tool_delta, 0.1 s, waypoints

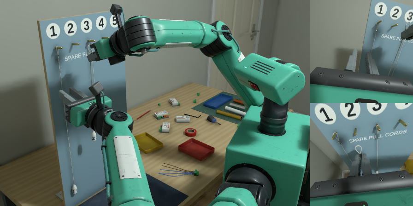R -183 258 928, -70 44 57, 64 1 77, 6. L -238 328 813, -71 -18 68, 69 0 73, 22. Base. Camera 1608, 0 40 92, 100 0 0

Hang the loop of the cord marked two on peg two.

R504493501500501498501 L500501500500500500500 B500500500
